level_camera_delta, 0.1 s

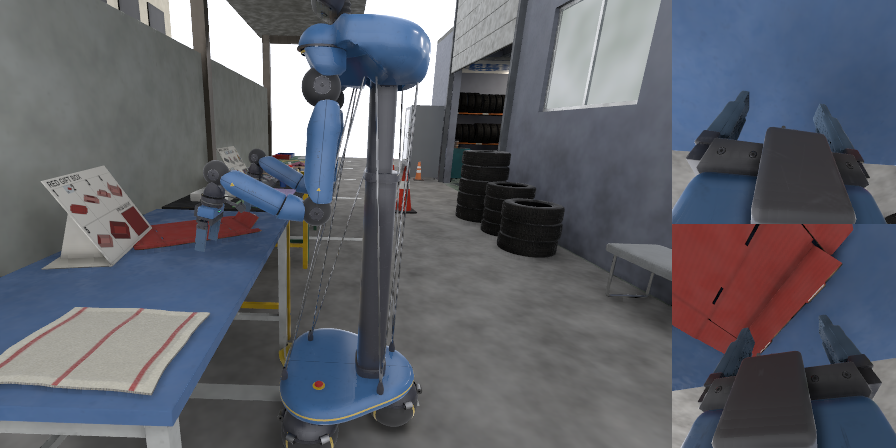R -376 352 1577, -17 99 1, 5 0 100, 94. L -399 358 1079, -20 98 4, 5 -3 100, 94. Base. Camera 1232, 1 26 97, 100 -3 0

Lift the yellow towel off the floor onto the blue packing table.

R504499502500500501500 L503497501500500501500 B470488472
